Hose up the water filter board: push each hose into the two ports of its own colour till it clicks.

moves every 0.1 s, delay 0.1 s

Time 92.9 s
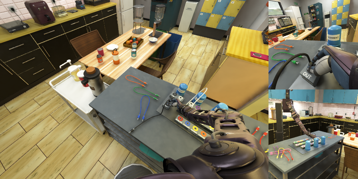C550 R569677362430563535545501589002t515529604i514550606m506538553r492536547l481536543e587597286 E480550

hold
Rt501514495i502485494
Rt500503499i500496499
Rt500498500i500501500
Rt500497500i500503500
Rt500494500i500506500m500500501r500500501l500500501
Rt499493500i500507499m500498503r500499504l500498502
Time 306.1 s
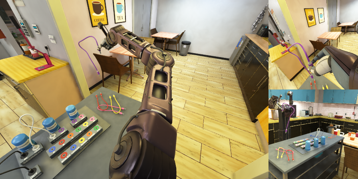C537 R450549419418556510512500599002t512530604i513550606m506538552r492536547l481535543e525545341 E422537

R498501515502500513500
R498502511502501511500
R499501505501501506500t503520492i504477490
R500499500t502512496i503484494
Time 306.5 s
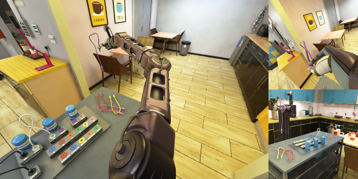C537 R450550424410543512513500599002t512530604i513550606m506538552r492536547l481535543e524548342 E422537

hold
hold
hold
hold
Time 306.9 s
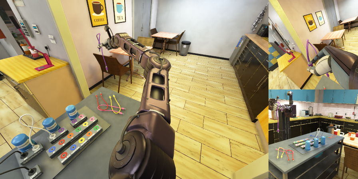C537 R450549425410542512513500599003t513529605i514550606m506538552r492536547l481535543e523549342 E422537

R499500498
R498500498
hold
hold
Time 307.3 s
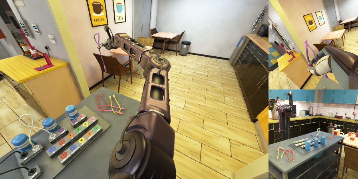C537 R449549425410542512513500599003t513529605i514550606m506538552r492536547l481535543e523549342 E422537

hold
hold
B502505500
B505516500
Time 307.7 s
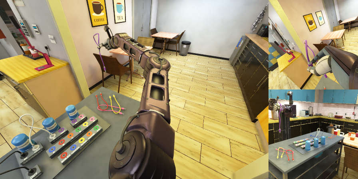C537 R449550425410542512513500599003t513529605i514550606m506538552r492536547l481535543e523549342 E422537

B509530500
B513541500
B517550500
B518555500
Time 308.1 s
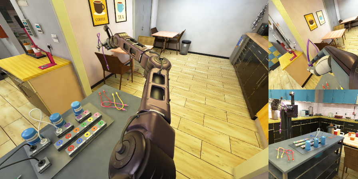C537 R449549424410542512513499599003t513529605i514550606m506538552r492536547l481535543e523548342 E422537

B519558500
B519557500
B517552500
B514545500
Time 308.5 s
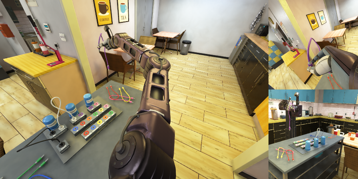C537 R449549425410542512513499599003t513529605i514550606m506538552r492536547l481535543e524549343 E422537

B511535500
B508522500
B503509500
hold
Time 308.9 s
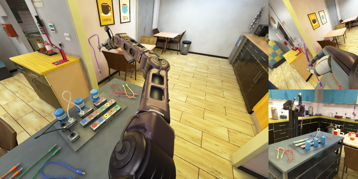C537 R449549426410542512513499599003t513529605i514550606m506538552r492536547l481535543e524549344 E422537

hold
hold
hold
hold
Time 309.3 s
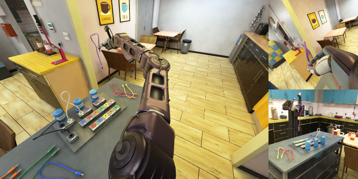C537 R449550425410542512513500599003t513529605i514550606m506538552r492536547l481535543e522549341 E422537

hold
hold
hold
hold
